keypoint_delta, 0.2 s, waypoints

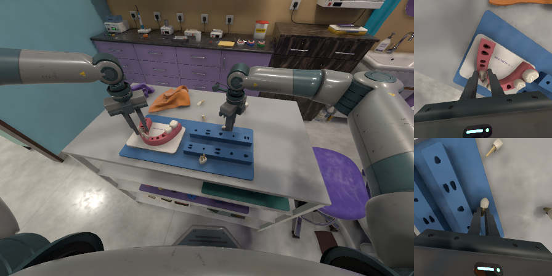R 106 488 455, 0 100 0, 63 0 78, 12. L -284 443 410, 2 100 -1, 90 -1 44, 29. Base. Camera 511, 0 77 64, 100 0 0

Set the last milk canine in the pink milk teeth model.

R500477499506500509492500492 L501476499502500500502501501 B500500500
